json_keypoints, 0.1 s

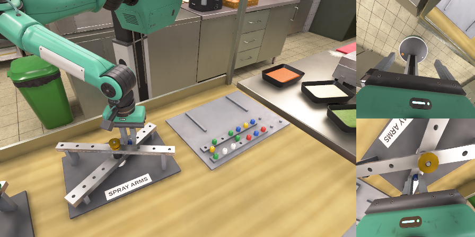R 443 -597 66, 0 1 -100, -85 -53 -1, 14. L 370 27 353, 1 0 -100, 0 -100 0, 110. Base. Camera 823 -899 549, -42 64 -65, 83 56 1
{"right": {"points": [442.2, -597.4, 185.7, 457.3, -587.6, 65.8, 428.2, -605.9, 65.6]}, "left": {"points": [369.3, 27.2, 473.0, 370.1, -38.3, 353.3, 370.0, 91.7, 352.7]}, "base": [0.0, 0.0, 0.000]}

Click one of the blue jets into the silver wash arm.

{"right": {"points": [442.3, -597.4, 184.2, 462.6, -584.4, 64.4, 423.3, -609.1, 64.1]}, "left": {"points": [369.4, 26.8, 472.9, 370.3, -38.6, 353.2, 370.3, 91.4, 352.7]}, "base": [0.2, -0.1, 0.000]}
